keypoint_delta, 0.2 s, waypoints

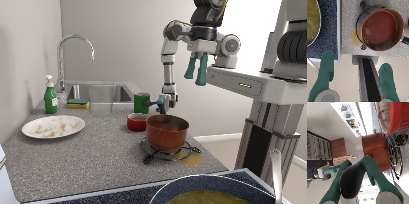R 44 215 706, -30 -7 -95, 0 100 -7, 16. L 112 60 474, -5 100 1, -15 -2 99, 72. Camera 1221, 2 27 96, 100 -8 0

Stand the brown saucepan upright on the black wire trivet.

R501506495503524496502494500 L500500500
